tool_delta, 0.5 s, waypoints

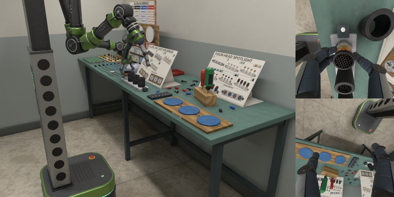R -63 252 1257, -3 99 14, -82 -10 57, 126, tips 0 -75 146, 12 74 147, -12 74 147. L -177 517 2024, -2 100 -1, 93 2 37, 35, tips 0 26 145, 12 -27 146, -12 -26 146. Base. Camera 1380, -1 34 94, 100 2 0

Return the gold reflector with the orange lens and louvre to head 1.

R500500500t500500500i500500500m500500500 L500499500500500500509t500505500i500495500m500495500 B500500500
